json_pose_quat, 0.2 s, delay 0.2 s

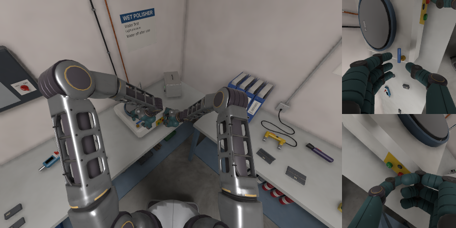R 856 106 929, 41 54 -74, 90 -8 44, 0, tips 0 -1 233, 37 17 173, 0 18 173, -37 17 173. L 720 288 1091, 32 47 -82, -55 -62 -56, 43, tips 0 37 232, 37 -34 234, 0 -34 234, -37 -34 234. Camera 55 4 1928, 66 4 -75, 6 -100 0
{"right": {"position": [0.856, 0.106, 0.929], "rotation": [0.040, -0.641, -0.676, -0.361], "gripper": 0.000, "thumb": [0.000, -0.001, 0.233], "index": [0.037, 0.017, 0.173], "middle": [0.000, 0.018, 0.173], "ring": [-0.037, 0.017, 0.173]}, "left": {"position": [0.720, 0.288, 1.091], "rotation": [0.287, -0.896, 0.331, -0.074], "gripper": 0.043, "thumb": [0.000, 0.037, 0.232], "index": [0.037, -0.034, 0.234], "middle": [0.000, -0.034, 0.234], "ring": [-0.037, -0.034, 0.234]}}

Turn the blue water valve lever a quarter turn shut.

{"right": {"position": [0.823, 0.045, 0.944], "rotation": [0.040, -0.642, -0.674, -0.364], "thumb": [0.000, 0.001, 0.231], "middle": [0.000, 0.019, 0.173]}, "left": {"position": [0.741, 0.312, 1.044], "rotation": [0.281, -0.896, 0.335, -0.073], "gripper": 0.031, "thumb": [0.000, 0.031, 0.232], "index": [0.037, -0.028, 0.234], "middle": [0.000, -0.028, 0.234], "ring": [-0.037, -0.028, 0.234]}}
